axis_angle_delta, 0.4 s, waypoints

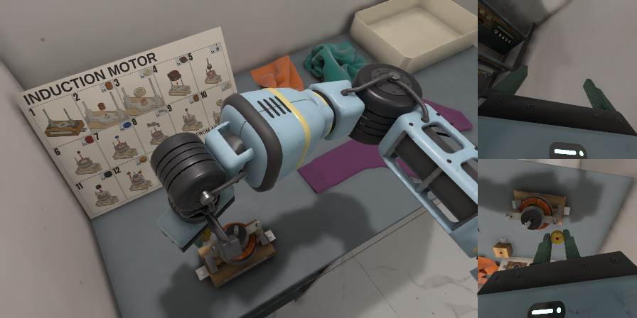R 488 -350 974, 0 0 -100, 54 84 1, 24. L 172 196 652, 63 -16 -76, 18 98 -6, 110. Base. Camera 400 -170 1507, 8 -54 -84, -99 -15 0

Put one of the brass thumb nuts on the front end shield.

right position: -0.1 0.1 -0.1; rotation: 0.27 -0.62 -0.74 0.2; gripper: 1.8
left position: 0.0 0.0 0.0
base: 0.0 0.0 0.0
